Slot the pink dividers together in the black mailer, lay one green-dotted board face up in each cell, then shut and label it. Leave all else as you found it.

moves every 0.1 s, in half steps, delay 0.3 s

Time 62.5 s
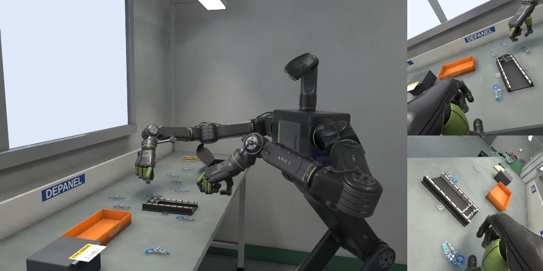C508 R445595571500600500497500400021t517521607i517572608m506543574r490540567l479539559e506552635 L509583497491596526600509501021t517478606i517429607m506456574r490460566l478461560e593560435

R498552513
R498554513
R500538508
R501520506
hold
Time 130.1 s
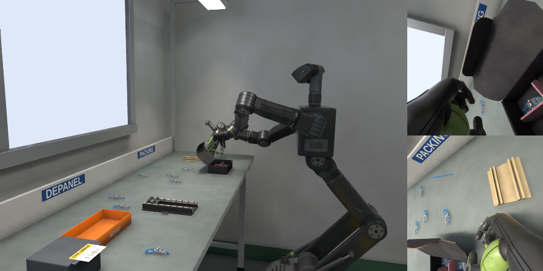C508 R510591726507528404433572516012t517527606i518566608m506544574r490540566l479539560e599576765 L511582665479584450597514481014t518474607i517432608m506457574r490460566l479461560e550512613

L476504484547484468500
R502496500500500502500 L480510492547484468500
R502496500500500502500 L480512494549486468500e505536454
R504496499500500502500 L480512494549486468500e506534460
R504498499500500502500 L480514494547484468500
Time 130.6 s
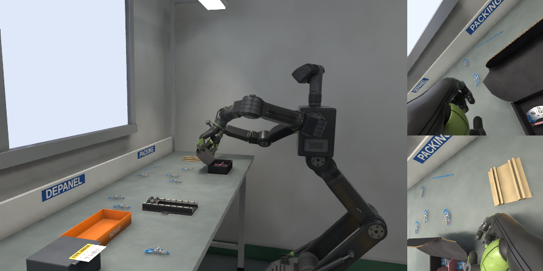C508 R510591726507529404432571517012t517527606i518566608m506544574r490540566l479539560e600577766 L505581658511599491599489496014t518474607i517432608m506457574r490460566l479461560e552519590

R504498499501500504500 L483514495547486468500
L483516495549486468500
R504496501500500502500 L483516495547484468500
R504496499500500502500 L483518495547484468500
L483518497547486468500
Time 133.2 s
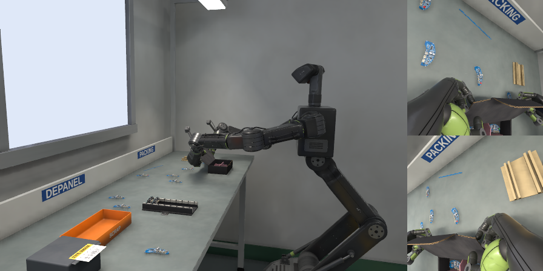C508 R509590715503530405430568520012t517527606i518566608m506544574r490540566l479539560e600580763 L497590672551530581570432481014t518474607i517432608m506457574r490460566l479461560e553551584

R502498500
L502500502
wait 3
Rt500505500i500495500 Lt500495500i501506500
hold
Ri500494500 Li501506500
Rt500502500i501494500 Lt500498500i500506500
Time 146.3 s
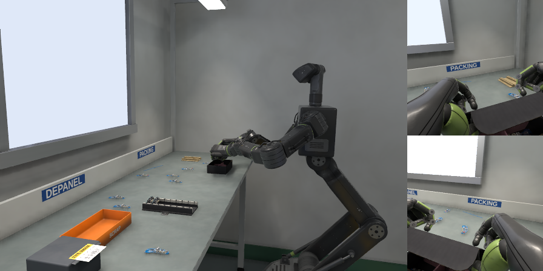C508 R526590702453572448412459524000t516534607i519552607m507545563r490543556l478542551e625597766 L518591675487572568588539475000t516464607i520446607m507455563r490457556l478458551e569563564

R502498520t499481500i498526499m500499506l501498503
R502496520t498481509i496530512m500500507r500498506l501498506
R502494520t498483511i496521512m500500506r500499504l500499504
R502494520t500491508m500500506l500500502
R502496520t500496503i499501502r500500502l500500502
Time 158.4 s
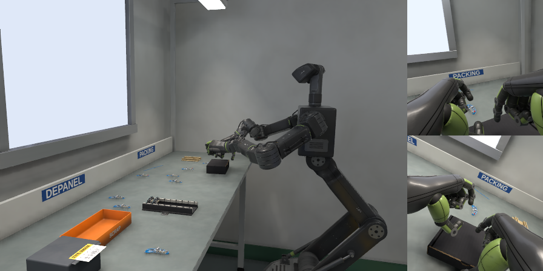C508 R529591687484596477403489521052t515501624i515592625m507544574r490541566l478539560e591567762 L514586680478570568587546481026t516481607i516424608m507456574r490460566l478460559e566565569

Lt502519517i498477516
Lt497525512i500475509
Lt498520505i501485502
Lt498512500i501494499
hold
hold
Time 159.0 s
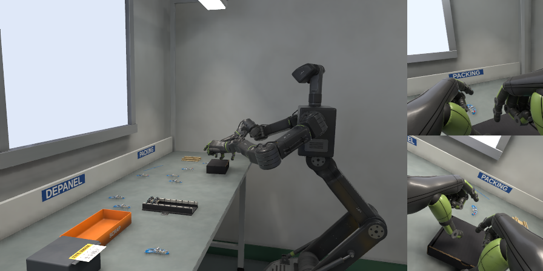C508 R529591687484596477403489521052t515501624i515592625m507544574r490541566l478539560e591567762 L514586680478570568587546481066t516507624i515396624m507456574r490460566l478460559e566565569

hold
Rt500499500i500502500
Rt500495500i500507500
Rt500490500i500511499
Rt500489499i500511498
Rt500492499
hold
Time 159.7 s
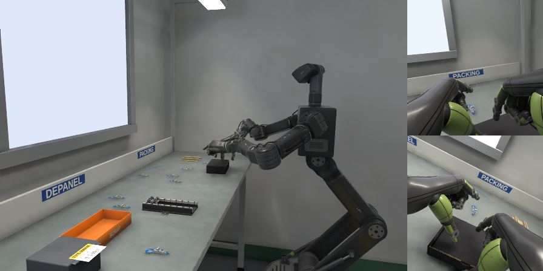C508 R529591687484596477403489521061t515496624i515599625m507544574r490541566l478539560e591567762 L514586680478570568587546481071t515512623i515394624m507456574r490460566l478460559e566565569

hold
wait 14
R493494528497494496500t500503501i500494502 L493488463493494505500t499494501i500503501
R484488554497488495500t500512501i500481502 L482478422484488509500t500485502i500511502
R481486567495488495500t500511501 L476472403480486512500t500486501i500511501
R481486567495488493500t500513500 L479472404480488512500i500513500e533452449
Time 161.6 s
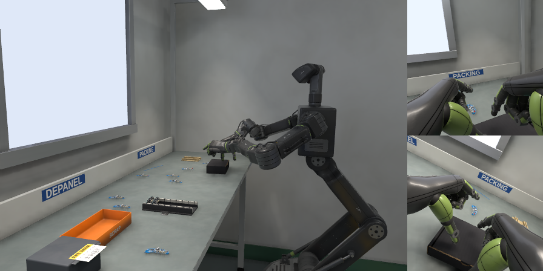C508 R529591687484596477403489520072t515488623i515606623m507544574r490541566l478539560e592567763 L514586679478570568587546481071t515512623i515395624m507456574r490460566l478460559e567564567

R481486567495486493500t500511500i500497500 L477476407482488510500i500511500e535452450
R479486567495486493500t500504500i500496500 L477476407480486512500i500512500
R480488565495486493500t501510501i501487500m500500498r500500498l501501498 L478476409480486512500t500498498i500513500
R480488565495486495500t500504500i500497500m499500500r500499500l501500499e519480525 L478474409480486512500t500491499i500512500
R480486565495486495500t501514499i501491499m500500498r500500498l500501498e516480521 L477474407482488512500t500489500i500512500
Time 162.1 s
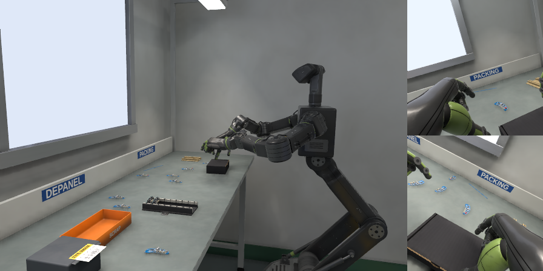C508 R524588704494596471400496509045t515505624i515587625m507544574r490541566l478539560e600563775 L506580653462578551584552483046t515495626i515413625m507456574r490460566l478460559e577552553

R480486565495488493500t500498500i500507500m500500502r500500501l500500501e511486514 L477474407480488512500t500489500i500512500
R482488565495488493500t500496500r500500501e506488509 L477476407480486510500t500490500i500505500
R482488563495486495500 L478478409482486510500t500490500i500504500
R480488565495486495500 L477476407482486512500t500490500i500502500
R482490561497488495500 L479478415482488512500t500499499i500504499
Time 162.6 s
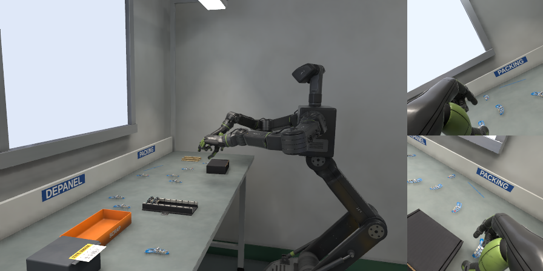C508 R518585721504594466400503496034t516513625i515580625m506544573r490540565l479539559e604558780 L500574627449580531580558482025t515484624i515432626m507456574r490460566l478460559e588544544

R489492537497492496500 L487484447487492507500t500493498i501511497m500500498r500500498l501500499
R498496513 L496492480t500498500i500502500m499500500r499500500l500501500
Lt500490498i501508498m500500499r500500499l500500499
Lt501484496i502512496m500500497r500500497l500500497
R502498502 Lt500500501i500498500m500500501r500500501l500500501
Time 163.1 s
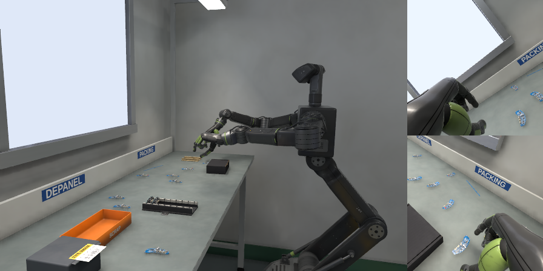C508 R514583734512592463401507486041t515509625i515585626m506544575r490540566l479539560e602556779 L494569607440579514577561482011t515474623i516440624m507456573r490460565l479460559e595541540

Li498490503
R502498502 Lt499509503r500500502l500500502
L503498504
Li500498500
hold
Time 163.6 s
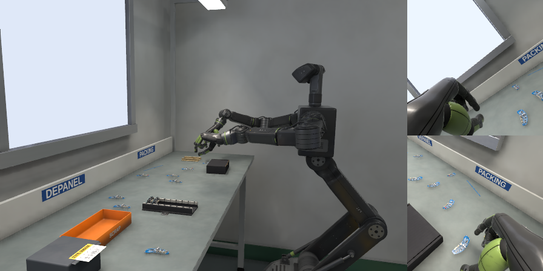C508 R514583734511592464401507486041t515509625i515585626m506544575r490540566l479539560e602556779 L494569606440579514577561482007t515470624i515438625m506456574r490460566l478461559e595541540

hold
hold
B500501500
B499504499
B498509499
B497513499
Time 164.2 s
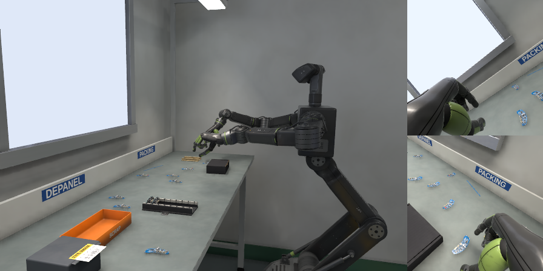C508 R514583734511592464401507486041t515509625i515585626m506544575r490540566l479539560e602556779 L494569607440579514577561482011t515472624i515435625m506456574r490460566l478461559e595541540

B497518498
B496522497
B495526497
B494530497
B493535496
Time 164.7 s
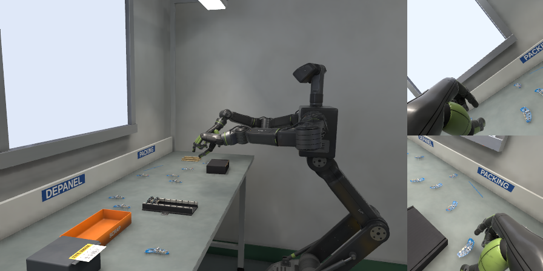C508 R514583728511592463401507487041t515509625i515585626m506544575r490540566l479539560e603556772 L493569600440579514577561481011t515472624i515435625m506456574r490460566l478461559e594541533

B492539495
B492542495
B492545495
B491548494
B490552494
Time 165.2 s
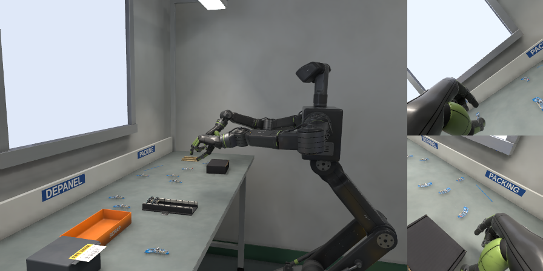C508 R514583710510592463401507488041t515509625i515585626m506544575r490540566l479539560e603556753 L491569583441579515576561480011t515472624i515435625m506456574r490460566l478461559e591541514

B489555493
B489557493
B489560493
B488562493
B488564492
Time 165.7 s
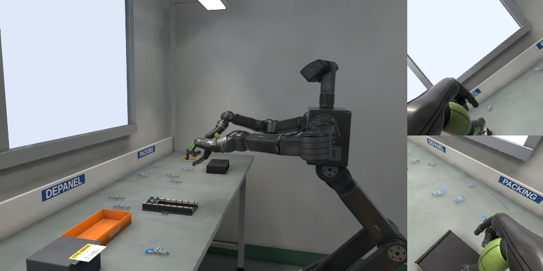C508 R513583685510592463401507491041t515509625i515585626m506544575r490540566l479539560e604556725 L488569558441579517576561478011t515472624i515435625m506456574r490460566l478461559e585541487

B488565492
B488566492
B487567492
B487568492
B486569492
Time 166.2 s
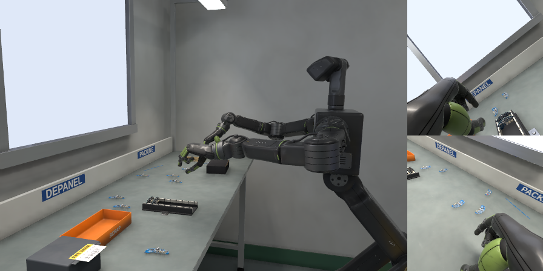C508 R511583653509592463400507494041t515509625i515585626m506544575r490540566l479539560e603556691 L482569528442579518575561476011t515472624i515435625m506456574r490460566l478461559e578541454

B487568492
B487568492
B487568492
B487567492
B487566492
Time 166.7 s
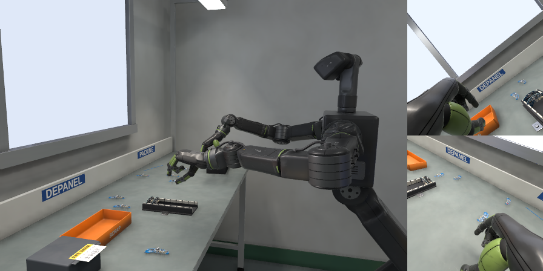C508 R509583620507592463400507497041t515509625i515585626m506544575r490540566l479539560e602556655 L476569495442579520575561474011t515472624i515435625m506456574r490460566l478461559e569541419

B488565492
B488562493
B488561493
B489559493
B490557493
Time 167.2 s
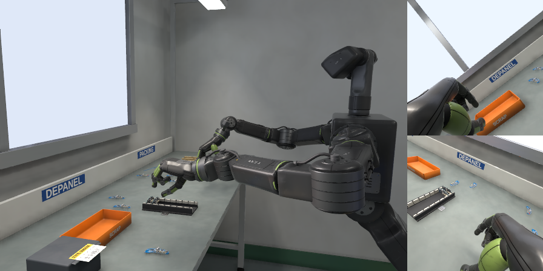C508 R505583588506593463400507499041t515509625i515585626m506544575r490540566l479539560e599556621 L469569464443579522574561472011t515472624i515435625m506456574r490460566l478461559e560541385

B490553494
B490550494
B491547495
B492544495
B492539495
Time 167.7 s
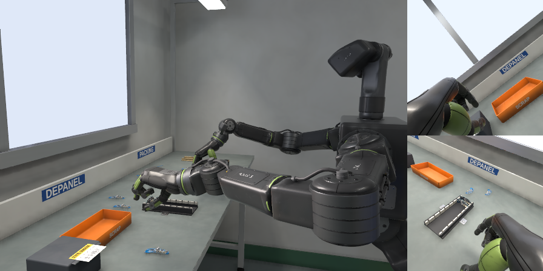C508 R501583562506593462400507502041t515509625i515585626m506544575r490540566l479539560e596556592 L462570439443579523573561470011t515472624i515435625m506456574r490460566l478461559e551541358

B493536495
B494532496
B494528497
B495524497
B496519498
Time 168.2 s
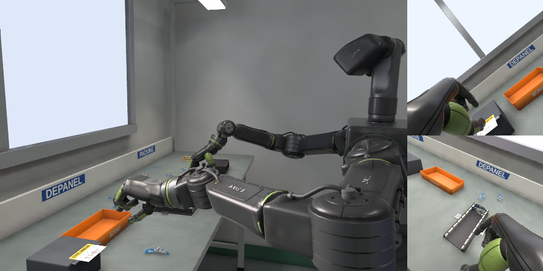C508 R498583543505593462400507504041t515509625i515585626m506544575r490540566l479539560e594556572 L457569421444579524573561469011t515472624i515435625m506456574r490460566l478461559e544541338

B497515498
B498511499
B499506499
hold
hold
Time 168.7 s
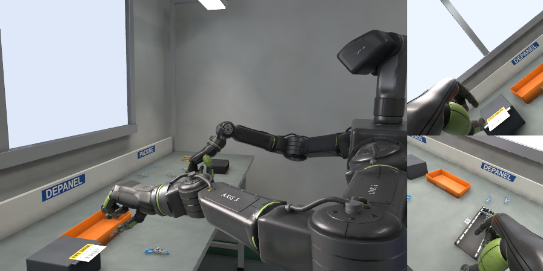C508 R497583534505593462400507504041t515509625i515585626m506544575r490540566l479539560e592556563 L454569413444579525572561468011t515472624i515435625m506456574r490460566l478461559e541541329

L503510495
L501526485
L500530482
L502522487
L501510494
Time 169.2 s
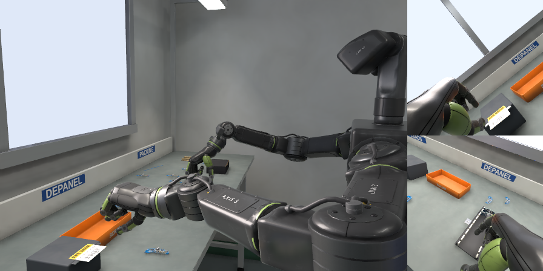C508 R497583535504592462400507505041t515509625i515585626m506544575r490540566l479539560e592556562 L454572411444579525572561468011t515472624i515435625m506456574r490460566l478461559e542541328

hold
hold
hold
hold
hold
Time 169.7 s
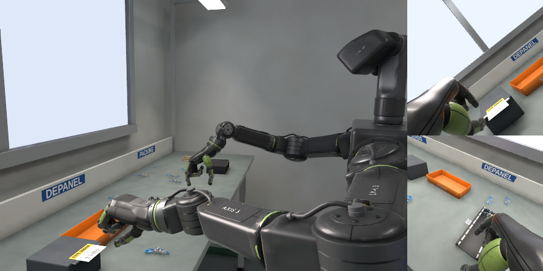C508 R497583534504592462400507505041t515509625i515585626m506544575r490540566l479539560e592556562 L454576409444579525572561468011t515472624i515435625m506456574r490460566l478461559e543541328

L502496500
L502496498
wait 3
L496510501505498513500
L490524502511500526500
L491536504514502530500
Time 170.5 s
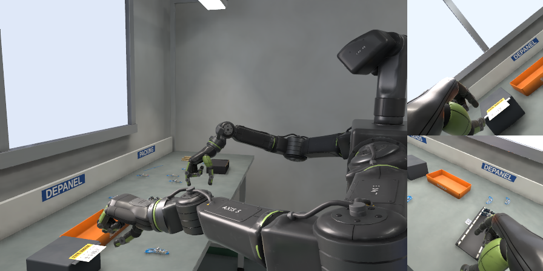C508 R497583534504592462400507505041t515509625i515585626m506544575r490540566l479539560e592556562 L454575409444579525572561468011t515472624i515435625m506456574r490460566l478461559e543541328

L491536506515502532500
L491534506515502534500
L491534506515502534500
L485530507514502528500
L478526511511502522500
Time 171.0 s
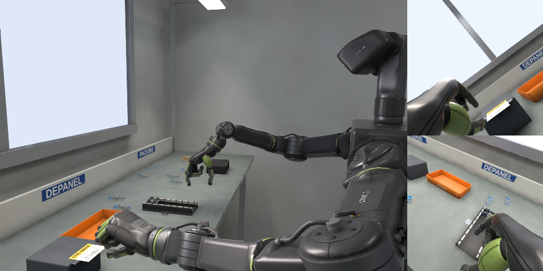C508 R497583534504592462400507505041t515509625i515585626m506544575r490540566l479539560e592556562 L450584410426559533553581476011t515472624i515435625m506456574r490460566l478461559e540548330

L472518512507502515500
L469510510
L473500507
L481498506
L491498504
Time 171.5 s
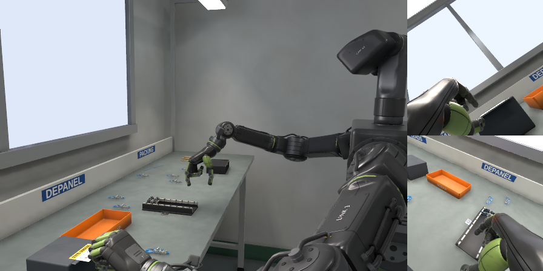C508 R497583534505592462400507505041t515509625i515585626m506544575r490540566l479539560e592556562 L442590412418542538538591482011t515472624i515435625m506456574r490460566l478461559e534558337

hold
hold
Lt500496500i500503500
Lt500494500i500504500
Li500505500
Lt500495500i500505500
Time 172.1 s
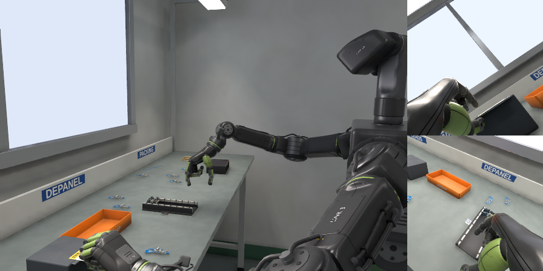C508 R497583534504592462400507505041t515509625i515585626m506544575r490540566l479539560e592556562 L439590413418542538538591482011t515472624i515435625m506456574r490460566l478461559e533560339

Lt500495500i501505500
Lt500495500i501505500
Lt500495500i501505500
Lt500495500i500505500
Lt500495500i500505500
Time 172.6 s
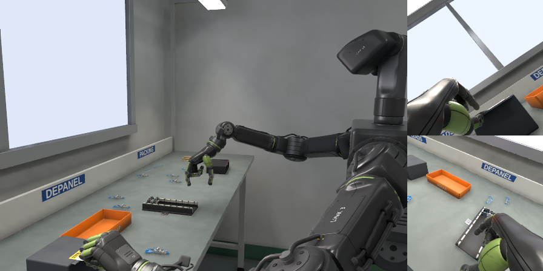C508 R497583534504592462400507505041t515509625i515585626m506544575r490540566l479539560e592556562 L439590413418542538538591482000t515464625i516442626m506456574r490460566l478461559e533559339

Lt500495498i500505498
Lt501492496i502509496m500500497r500500498l501500498
Lt501487495i502511495r500500497
Li501507497m500500497r500500497l501499497
Lt501485495i501506497m500500497r500500497
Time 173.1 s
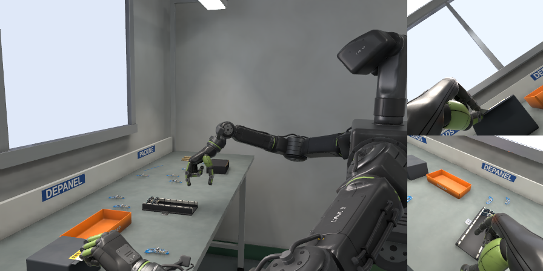C508 R497583534504592462400507505041t515509625i515585626m506544575r490540566l479539560e592556562 L440590413418542538538591482000t515461625i517448626m506456574r490460566l478461559e533559339

Li501506497m500500497r500500497l501500498
L500494502t501487495i501506497m500500497r500500497l500500498
L498490502i501506497m500500497r500500497l500500498
L498488502i501506497m500500497l500500498
L498488502m500500497r500499497l500499498
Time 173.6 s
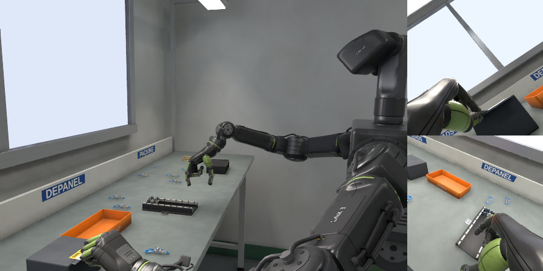C508 R497583534504592462400507505041t515509625i515585626m506544575r490540566l479539560e592556562 L439590413418542538538591483000t515461625i517450625m506456569r490460561l479460556e533559339

L499488504
L497488507i501505497m500499498l500499498
L500488508
L502486508t502487496i501505497m500499498r500499499l500499499
L504486507
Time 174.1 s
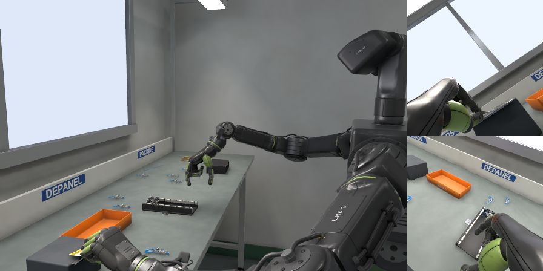C508 R497583534504592462400507505041t515509625i515585626m506544575r490540566l479539560e592556562 L439588413418542538538591482000t515461624i517451625m506456565r490459557l478459552e533559339

L504488507
L504488507i501505497r499498499e495494503
L504490509
L504490507
L504492507
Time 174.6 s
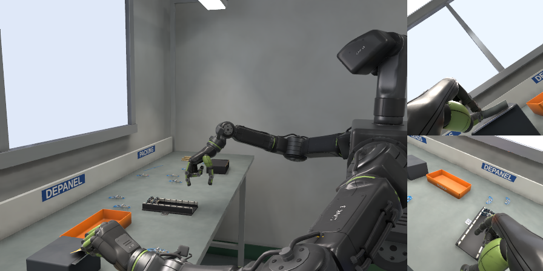C508 R497583534504592462400507505041t515509625i515585626m506544575r490540566l479539560e592556562 L438585415418542538538591482000t515461625i517451625m506455563r490458556l478458551e532558339

hold
L505496503
hold
hold
R500498500 L511486496
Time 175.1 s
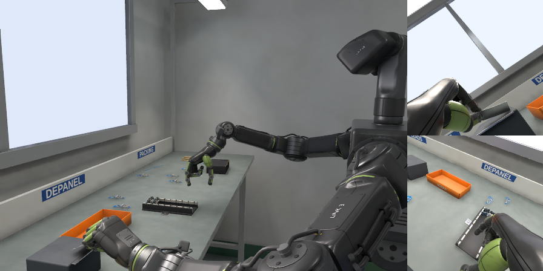C508 R497583534504592462400507505041t515509625i515585626m506544575r490540566l479539560e592556562 L439584417418542538538591482000t515461625i517451625m506455563r490457556l478458551e532558339

R496498499 L524474495
R496498499 L539462500500498500500
R496498499 L547458513502496498500
R494498499 L548468547507490493500
R489498498 L545486581512486489500
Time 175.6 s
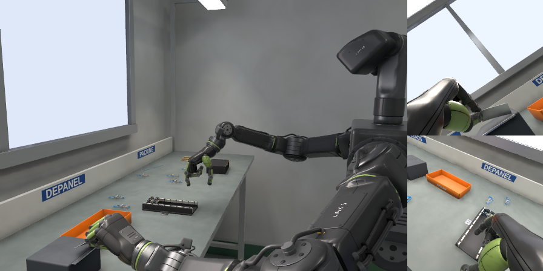C508 R496583534505592462400507504041t515509625i515585626m506544575r490540566l479539560e591556562 L442581417418542538538591483000t515461625i517451625m506455563r490457556l478458551e534555337

R487500498 L542496600514484487500e452544565
R487500498 L541496604513482485500e445548582
R487498498 L543496604513482485500t503486495i501504498e448554596
R487498496 L545498603514482487500e455558609
R487498495 L545500601514482487500e461556622
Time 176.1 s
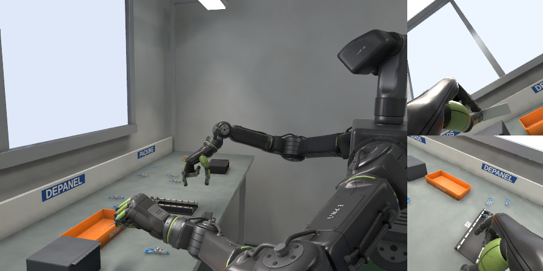C508 R493583533505592462400507504041t515509625i515585626m506544575r490540566l479539560e588556560 L453576434417546532547588495000t515461625i517451625m506455563r490457556l478458551e526562347

R485498495 L542510598514482487500e472552626
R481498496 L539528594512482487500e489552627
R481496496 L535538585510484490500e502548614
R489498496 L522528551507492495500e506530568
L511510516504498497500
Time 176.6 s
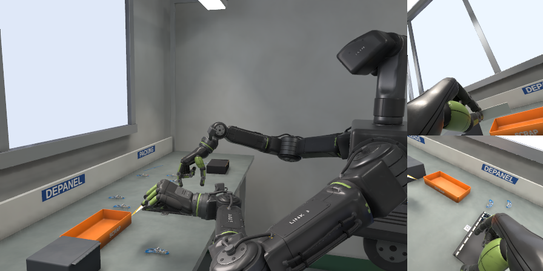C508 R488583533505592462400507504041t515509625i515585626m506544575r490540566l479539560e584555557 L464578461419553525557581515000t515460624i517450625m506455563r490457556l478458551e517577379

hold
hold
L500498498
R502500500
hold
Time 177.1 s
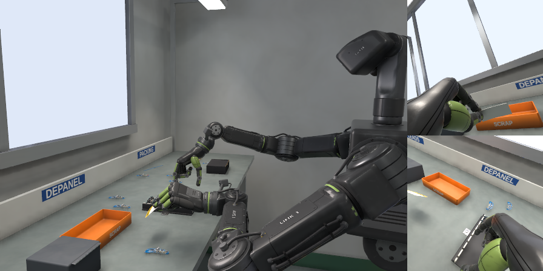C508 R486583532504592462400507504041t515509625i515585626m506544575r490540566l479539560e582555556 L468583470420556523560577521000t515460624i517450625m506455562r490457556l478458551e518581388

R502500498
hold
hold
hold
B500499500
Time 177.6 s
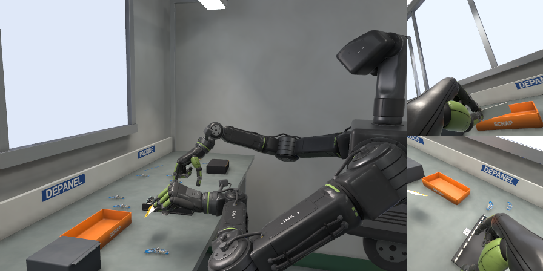C508 R486584532504592462400507505041t515509625i515585626m506544575r490540566l479539560e582555556 L468583470420556523560577521000t515460624i517450625m506455562r490457556l478458551e518581388

B502495499
B504488498
B506480497
B507473495
Lt504486495i500504498 B509467494
B511461493
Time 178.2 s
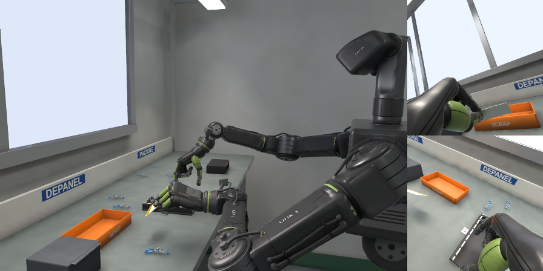C508 R487584537504593463400507505041t515509625i515585626m506544575r490540566l479539560e583555561 L468583475420556523560577521000t515460624i517450625m506455562r490457556l478458551e518581393

B513457493
B514451492
R502498500 B515447491
B516443490
B517439489
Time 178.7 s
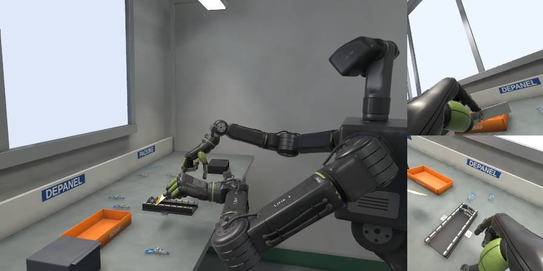C508 R493584562503593462401507508041t515509625i515585626m506544575r490540566l479539560e590555584 L473583501421556525561577519000t516460624i517450625m506455562r490457556l478458551e521581418

B517436489
B518434489
B519433489
B519432488
B519432488
